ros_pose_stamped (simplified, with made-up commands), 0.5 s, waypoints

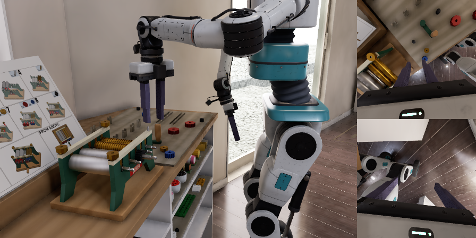R 163 -278 616, -30 14 -94, 4 -99 -16, 128. L 430 331 889, 1 0 -100, -63 -77 -1, 39. Base. Camera 215 1255 1175, 14 -94 -30, -99 -14 -2
right_pose: {position: {x: 0.1632, y: -0.2781, z: 0.6156}, orientation: {x: -0.985, y: -0.034, z: 0.150, w: 0.078}}
right_gripper: {position: 0.1280}
left_pose: {position: {x: 0.4298, y: 0.3308, z: 0.8892}, orientation: {x: -0.942, y: 0.336, z: -0.007, w: 0.001}}
left_gripper: {position: 0.0392}
base: {forward: 0.0000, left: 0.0000, turn_left: 0.000}

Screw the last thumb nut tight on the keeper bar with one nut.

left_pose: {position: {x: 0.4127, y: 0.2719, z: 0.8028}, orientation: {x: -0.985, y: 0.172, z: 0.000, w: 0.002}}
